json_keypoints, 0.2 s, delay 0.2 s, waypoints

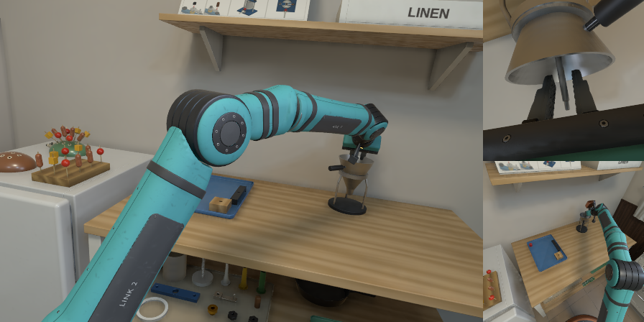R 982 -429 197, 78 2 -62, -3 100 0, 23. Camera -147 -384 439, 91 31 -27, 34 -94 9
{"arm": {"points": [888.3, -432.0, 272.1, 982.8, -451.0, 197.4, 981.6, -407.9, 197.4]}}

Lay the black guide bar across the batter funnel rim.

{"arm": {"points": [868.9, -431.7, 289.6, 963.2, -453.3, 214.6, 961.9, -405.2, 214.6]}}
